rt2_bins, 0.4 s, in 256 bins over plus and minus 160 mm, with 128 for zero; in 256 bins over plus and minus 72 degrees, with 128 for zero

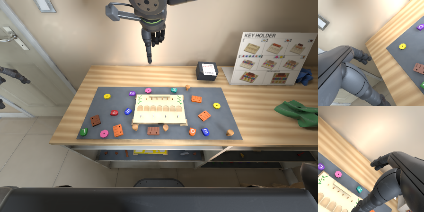R 504 31 351, 0 0 -100, 100 0 0, 81, tips 13 -11 103, 20 89 104, 5 90 105, -9 33 57, -18 32 53. L 367 435 301, 0 0 -100, -100 0 0, 81, tips 13 11 103, 20 -89 104, 5 -90 105, -9 -34 56, -18 -33 50. Base. Head 0 54. Camera 126 2 566, 59 0 -81, 0 -100 0

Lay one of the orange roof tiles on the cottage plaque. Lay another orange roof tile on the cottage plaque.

0 128 128 128 128 128 128 0 128 128 128 128 128 128 128 128 128 128 128 128 128 128 127 133 119 108 124 130 114 0 128 128 128 128 128 128 128 128 128 128 128 128 128 128 128 128 128 128 128 128
